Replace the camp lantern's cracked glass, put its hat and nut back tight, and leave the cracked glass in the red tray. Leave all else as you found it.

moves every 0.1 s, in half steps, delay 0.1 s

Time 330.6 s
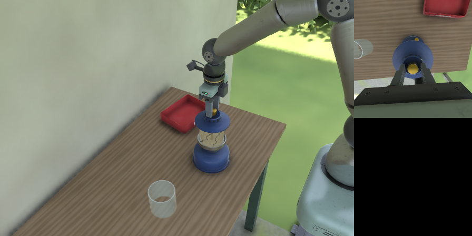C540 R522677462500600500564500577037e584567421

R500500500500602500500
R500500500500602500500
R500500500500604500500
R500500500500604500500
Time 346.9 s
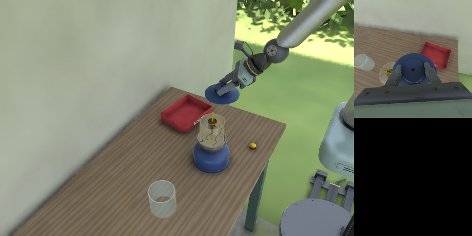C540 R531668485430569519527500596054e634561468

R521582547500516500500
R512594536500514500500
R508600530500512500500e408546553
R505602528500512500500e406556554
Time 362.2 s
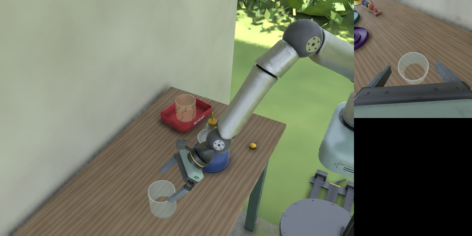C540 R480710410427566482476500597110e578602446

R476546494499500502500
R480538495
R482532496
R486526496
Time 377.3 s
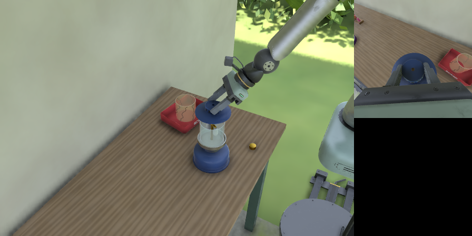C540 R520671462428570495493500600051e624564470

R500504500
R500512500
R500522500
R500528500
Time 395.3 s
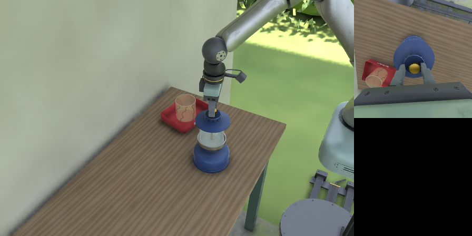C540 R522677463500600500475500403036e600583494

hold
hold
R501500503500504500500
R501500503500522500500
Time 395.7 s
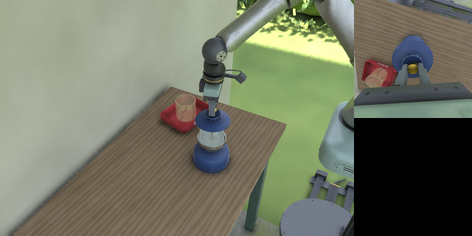C540 R522677463500600500475500403024e600583494

R500500504500544500500
R500500504500572500500
R501500503500594500500
R501500503500602500500
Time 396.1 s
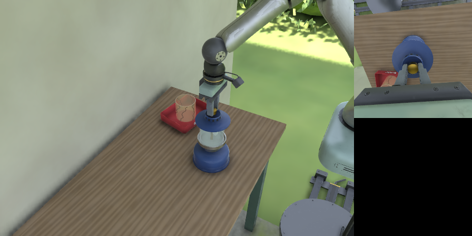C540 R522677463500600500438500422024e600581491

R500500504500604500500
R500500504500604500500
R501500503500604500500
R501500503500604500500
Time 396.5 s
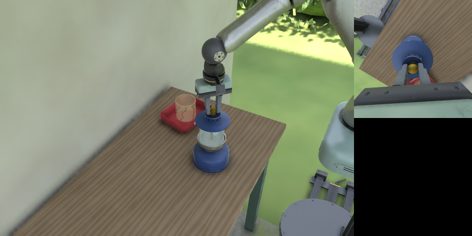C540 R522677463500600500401500487024e601579484

R500500504500604500500
R500500504502604501500
R500500504502604501500
R503500503500604500500
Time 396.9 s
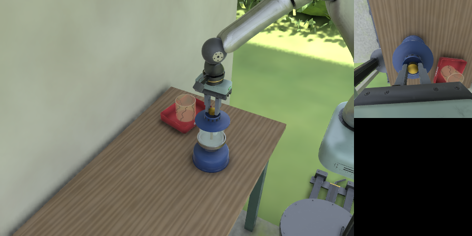C540 R522677463500600500421500561024e601577478

R502500501500604500500
R502500501501604498500
R502500501501604498500
R502500501500604500500
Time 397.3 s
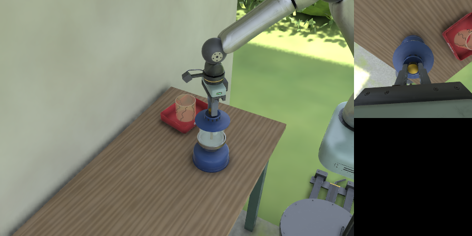C540 R522677463500600500487500599024e602576472

R502500501500602500500
R502500501501602498500
R501500503501602498500
R501500503500602500500
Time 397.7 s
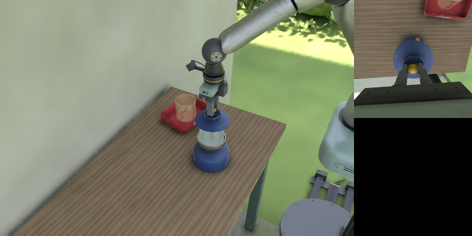C540 R522677463500600500561500579024e602575466

R501500503500602500500
R502500501501602498500
R502500501501604498500
R501500503501602498500
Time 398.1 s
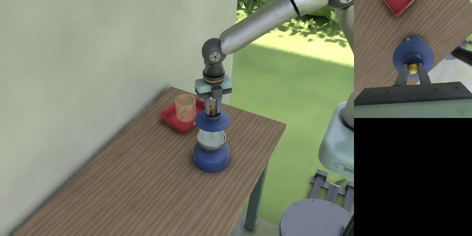C540 R522677463500600500599500513024e602575461

R503500503501602498500
R503500503501602498500
R502500501501598498500
R502500501501578498500
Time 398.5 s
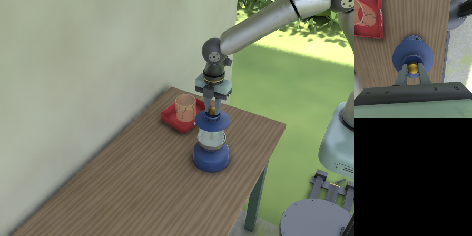C540 R522677463500600500580500440024e602576456

R501500503501552498500
R501500503500526500500
hold
hold
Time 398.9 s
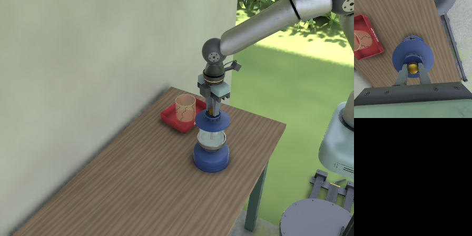C540 R522677463500600500556500417024e602576452

R502500501501500498513
hold
hold
hold
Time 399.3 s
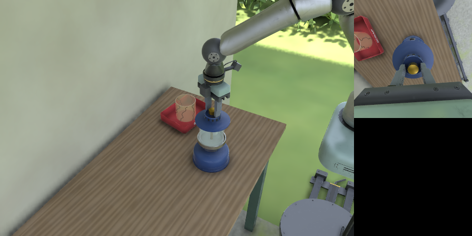C540 R522677463500600500555500417037e602576452

R500500500500494500500
R500500500500468500500
R500500500500440500500
R499500502500416500500
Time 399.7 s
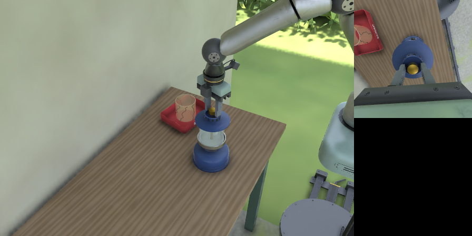C540 R522677463500600500569500427037e602576453

R500500500498400499500
R500498500498394499500
R500500500500394500500
R500500500500394500500
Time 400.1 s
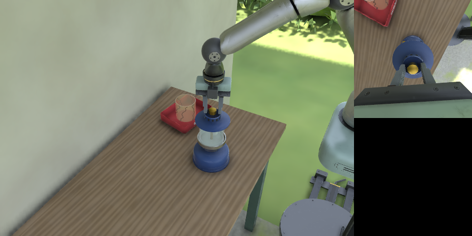C540 R522677463500600500600500494037e602576458

R500500500500394500500
R500500500500394500500
R500500500498394499500
R500500500498392499500
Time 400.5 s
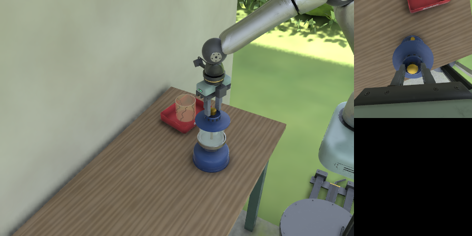C540 R522677463500600500573500568037e602575464

R500500500500392500500
R500500500500394500500
R500502500500394500500
R500502500500394500500
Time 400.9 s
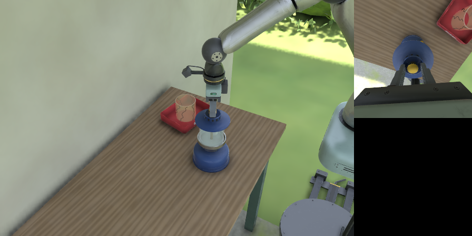C540 R522677463500600500500500600037e602576469

R500500500500394500500
R500498500500394500500
R500500500500394500500
R500500500500394500500
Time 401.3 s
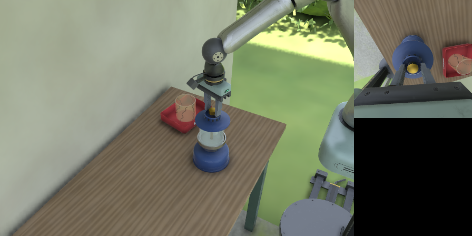C540 R522677463500600500427500569037e601576475

R500500500500394500500e496508538
R500500500498394499500
R500500500498394499500
R500500500500392500500
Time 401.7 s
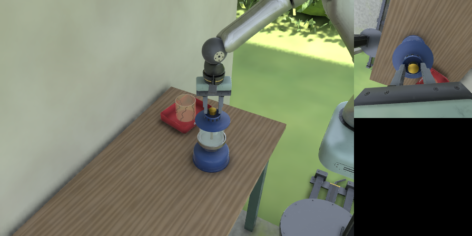C540 R522677463500600500400500494037e601578483

R500500500500392500500
R500500500500394500500
R500502500499396502500
R500500500499408502500
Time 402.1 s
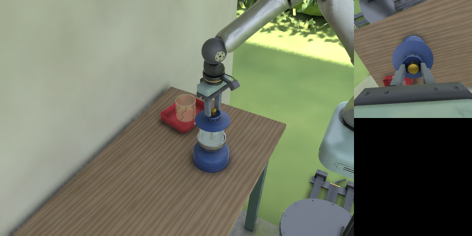C540 R522677463500600500436500423037e600581490

R501500503500428500500
R500500504500460500500
R498500504500486500500
hold
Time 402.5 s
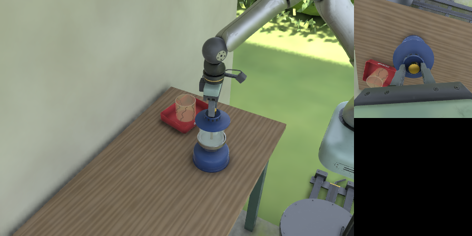C540 R522677464500600500475500403037e600583495

hold
R502500501500502500477
hold
hold
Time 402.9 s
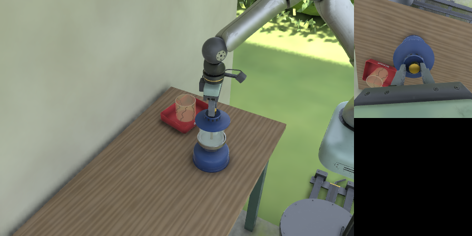C540 R522677464500600500475500403025e600583495

hold
R500502504500504500500
R500502504500522500500
R500502504500544500500
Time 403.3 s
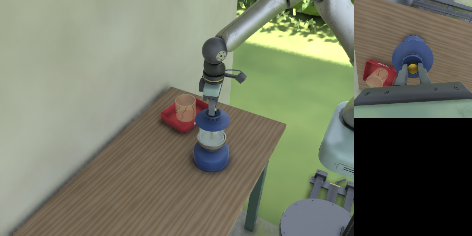C540 R522677464500600500472500404024e600583495

R501502503500572500500
R501502503500594500500
R500502504500602500500
R500502504500604500500
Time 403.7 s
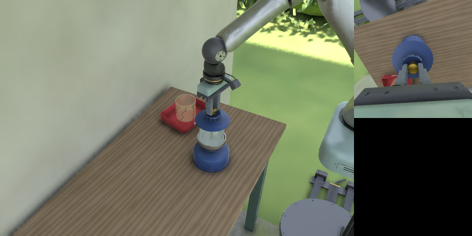C540 R522677464500600500424500435024e600581490

R500502504500604500500
R500502504500604500500
R500500504500606500500
R500502504500606500500
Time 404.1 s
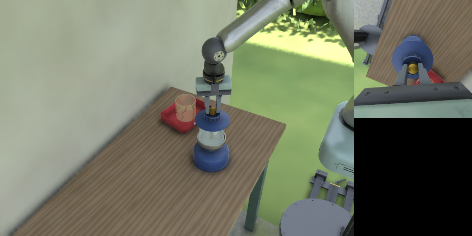C540 R522677464500600500400500507024e601578483

R501502503500604500500
R501500503503604499500
R503500503503604499500
R503500503500604500500
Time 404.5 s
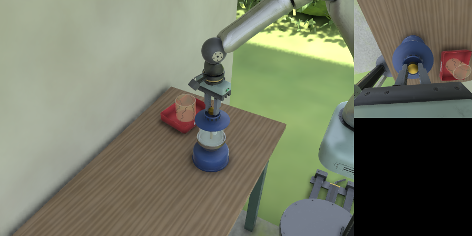C540 R522677464500600500434500575024e601577477

R503500503500604500500
R501500503501604498500
R501500503501604498500
R503500503500604500500
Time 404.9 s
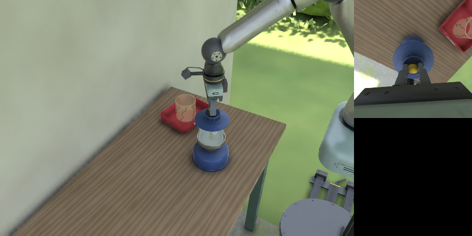C540 R522677464500600500506500600024e601576471

R503500503500604500500
R501500503501604498500
R502500501501604498500
R502500501500604500500
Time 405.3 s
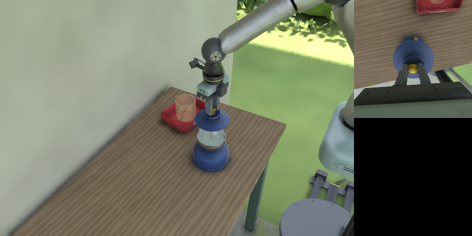C540 R522677464500600500574500567024e602575466

R503500503500604500500
R501500503501604498500
R501500503501606498500
R503500503501604498500
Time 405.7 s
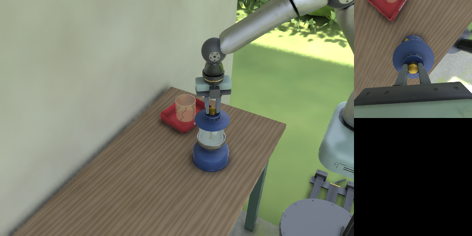C540 R522677464500600499600500495024e601576461

R503500503501604498500
R503500503501600498500
R504500502501580498500
R504500502501554498500
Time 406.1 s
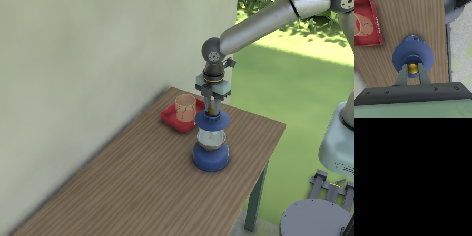C540 R522677464500600499570500428024e601576455

R504500502501528498500
hold
hold
R504500502501500498513
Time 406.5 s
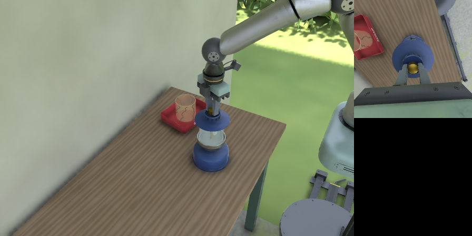C540 R522677464500600500556500417024e601576453

hold
hold
hold
R498500499500496500500
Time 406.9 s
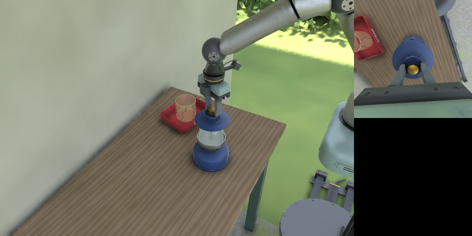C540 R522677464500600500556500417037e601576453

R500500500500470500500
R500500500500440500500
R499500502500416500500
R499500502500400500500
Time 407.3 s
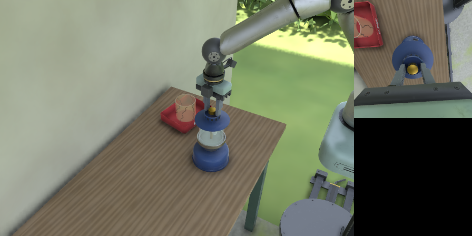C540 R522677464500600500579500439037e601576455

R500500500500396500500
R500500500500394500500
R500500500498394499500
R500500500498394499500
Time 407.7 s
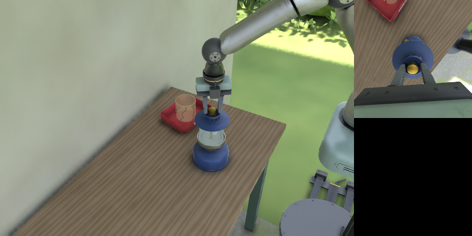C540 R522677464500600500599500514037e602575460

R500500500500392500500
R500500500500394500500
R500500500500394500500
R500500500500394500500
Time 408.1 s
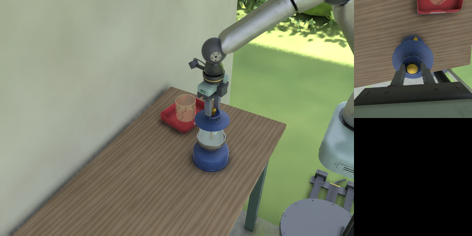C540 R522677464500600500558500582037e602575466

R501500498500394500500
R500500500500392500500
R500500500500392500500
R500500500500394500500
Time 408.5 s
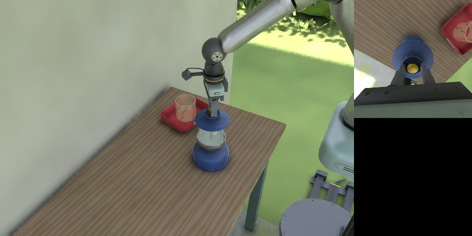C540 R522677464500600500479500598037e602576472

R500500500500394500500
R500500500500394500500
R500500500500394500500
R500502500500394500500
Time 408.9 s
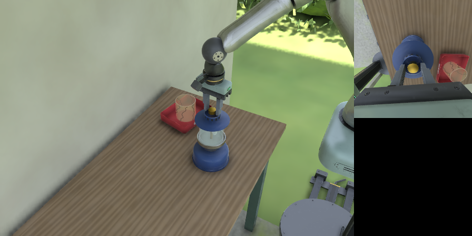C540 R522677464500600500415500552037e601577478

R500502500500394500500
R500500500500394500500
R500500500500394500500
R500500500500394500500
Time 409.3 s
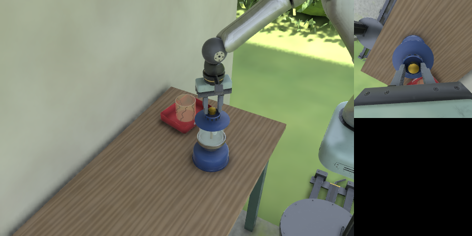C540 R522677464500600500403500474037e601578484

R500500500498394499500
R500500500498396499500
R500500500500408500500
R500500500500426500500
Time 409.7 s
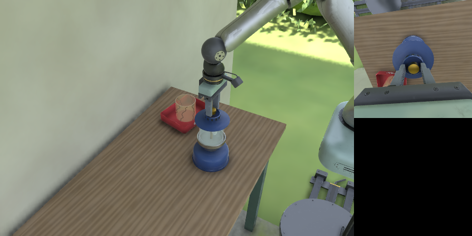C540 R522677464500600500451500413037e600581491

R499500502500458500500
R498500505
R499500502
R500500500500500500500
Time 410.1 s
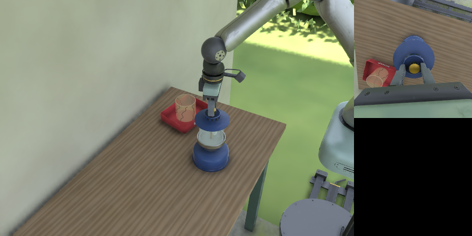C540 R522677465500600500475500403037e600583494

R500500500500500500477
R500500500
hold
hold
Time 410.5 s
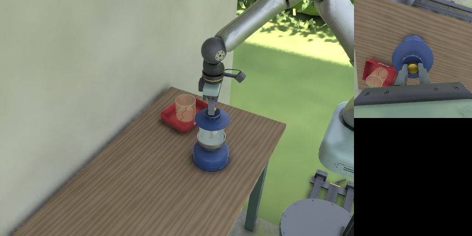C540 R522677464500600500476500403024e600583494

R501500503500504500500
R501500503500522500500
R501500503500546500500
R500502504500572500500
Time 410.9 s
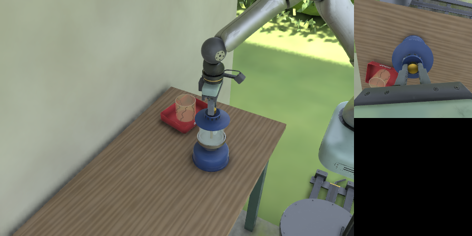C540 R522677464500600500464500407024e600583494

R500502504500592500500
R500502504500602500500
R500502504500604500500
R500500504500604500500
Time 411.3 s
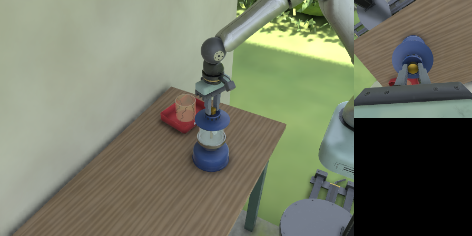C540 R522677464501600500413500450024e600580488

R500500504502604501500
R500500504502606501500
R500500504502606501500
R502500501502604501500
